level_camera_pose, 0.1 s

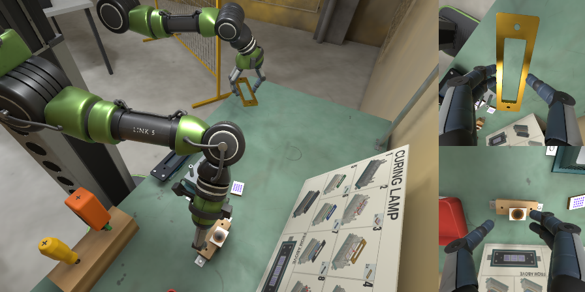R -17 516 211, 0 100 1, 40 -1 92, 59, tips 0 -39 146, 12 37 147, -12 37 147. L 96 460 687, -2 100 0, 99 2 16, 44, tips 0 31 145, 12 -31 147, -12 -31 147. Base. Camera 622, 0 74 67, 100 -1 0
R496629303500600501540499592059t500500500i500500500m500500500 L524615422498600500599502516044t500500500i500500500m500500500 B500500500

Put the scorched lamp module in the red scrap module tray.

R498633303501600501548498588059 L524615422498600500599502516030t500484495i500514497m500515497
